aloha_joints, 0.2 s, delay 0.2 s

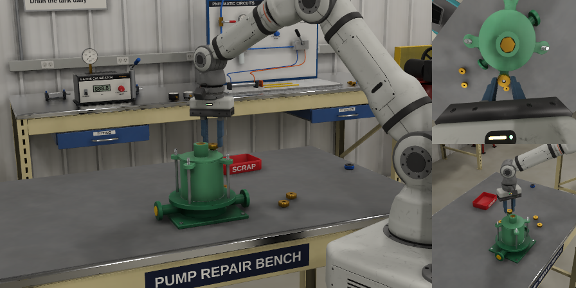R joints -5 35 83 -1 62 -120, 663 53 177, 0 -1 -100, 81 58 -1, 29. Torso joints 569. Camera -557 1069 544, 74 -63 -23, -65 -76 -2
[-0.093, 0.612, 1.451, -0.010, 1.080, -2.092, 0.26, 0.569]

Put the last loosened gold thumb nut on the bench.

[-0.095, 0.605, 1.448, 0.000, 1.089, -2.845, 0.16, 0.569]
